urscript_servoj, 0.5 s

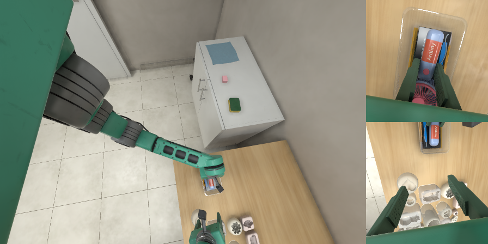R joints -12 -52 33 123 153 104 56, 290 -149 161, 28 16 -95, 93 22 31, 80. L joints -27 -25 36 78 162 95 -94, 356 4 30, 8 -25 -97, -100 2 -9, 28. Torso joints 369. Base. Camera 208 55 816, 5 36 -93, 99 -14 0
servoj([-0.2175, -0.9097, 0.5721, 2.1484, 2.6650, 1.8154, 0.9772]) # right
rq_move(58) # right
servoj([-0.4722, -0.4299, 0.6294, 1.3642, 2.8339, 1.6511, -1.6424]) # left
rq_move(186) # left
set_torso([0.369])
set_base([0.000, 0.000, 0.0000])

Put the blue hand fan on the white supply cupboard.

servoj([-0.4123, -0.4676, 0.7506, 1.4521, 2.7337, 1.8882, -1.7766]) # left
rq_move(255) # left
set_base([0.000, 0.000, -0.0001])
